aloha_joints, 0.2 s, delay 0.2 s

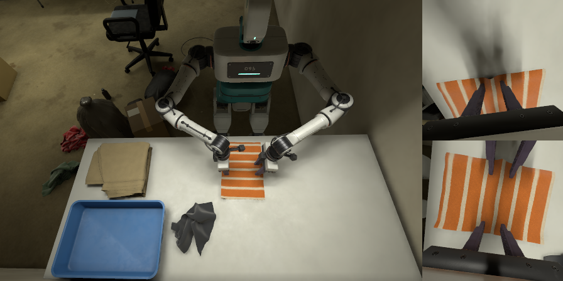R joints 82 29 -86 86 86 -85 -33, 508 -105 835, 0 10 -99, 100 1 0, 44. L joints 89 26 -96 84 -83 71 -33, 509 50 837, 0 -25 -97, 100 0 0, 44. Torso joints 309. Base. Camera 911 -115 1869, -48 -6 -88, -3 100 -5
[1.547, 0.446, -1.683, 1.468, -1.442, 1.238, -0.577, 0.34, 1.433, 0.501, -1.502, 1.502, 1.505, -1.478, -0.583, 0.35, 0.309, 0.000, 0.000, 0.000]

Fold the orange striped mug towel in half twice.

[1.543, 0.441, -1.688, 1.465, -1.446, 1.236, -0.575, 0.23, 1.427, 0.500, -1.505, 1.501, 1.500, -1.472, -0.583, 0.23, 0.309, 0.000, 0.000, 0.000]
